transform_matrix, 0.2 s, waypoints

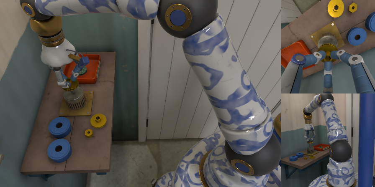R 417 -390 125, 0 0 -100, 98 22 0, 11, tips 0 -14 146, 12 7 146, -12 6 146. Base. Camera 363 114 632, -21 -59 -78, -94 33 1
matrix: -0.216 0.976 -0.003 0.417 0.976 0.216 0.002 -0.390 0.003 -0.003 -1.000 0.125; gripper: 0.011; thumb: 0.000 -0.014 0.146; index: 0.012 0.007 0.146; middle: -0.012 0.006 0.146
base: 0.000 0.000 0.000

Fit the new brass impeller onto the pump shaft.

matrix: -0.216 0.976 -0.003 0.417 0.976 0.216 0.002 -0.390 0.003 -0.003 -1.000 0.116; gripper: 0.000; thumb: 0.000 -0.002 0.139; index: -0.004 -0.003 0.136; middle: 0.005 -0.004 0.136
